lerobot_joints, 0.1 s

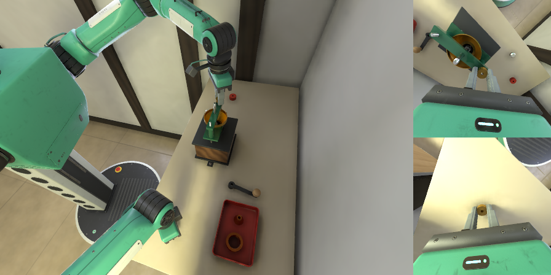R joints 92 53 -106 113 -95 76 -151, 525 -256 816, 0 0 -100, -52 85 0, 22. L joints 114 25 -112 79 114 -84 68, 670 135 1020, -1 0 -100, -32 95 0, 22. Torso joints 554. Base. Camera 688 -379 1474, -9 60 -80, 100 7 -6
{"right_j1.pos": 91.7, "right_j2.pos": 53.1, "right_j3.pos": -106.0, "right_j4.pos": 113.0, "right_j5.pos": -95.1, "right_j6.pos": 75.9, "right_j7.pos": -150.8, "right_grip.pos": 20, "left_j1.pos": 114.4, "left_j2.pos": 24.9, "left_j3.pos": -111.7, "left_j4.pos": 79.4, "left_j5.pos": 113.8, "left_j6.pos": -84.2, "left_j7.pos": 67.9, "left_grip.pos": 20, "t1.pos": 554.4, "forward.pos": 0.0, "left.pos": 0.0, "turn_left.pos": 0.0}

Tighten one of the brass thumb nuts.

{"right_j1.pos": 91.7, "right_j2.pos": 53.1, "right_j3.pos": -106.1, "right_j4.pos": 113.0, "right_j5.pos": -95.1, "right_j6.pos": 75.8, "right_j7.pos": -150.8, "right_grip.pos": 0, "left_j1.pos": 112.3, "left_j2.pos": 25.8, "left_j3.pos": -108.2, "left_j4.pos": 79.5, "left_j5.pos": 111.4, "left_j6.pos": -86.0, "left_j7.pos": 38.4, "left_grip.pos": 0, "t1.pos": 554.0, "forward.pos": 0.0, "left.pos": 0.0, "turn_left.pos": 0.0}
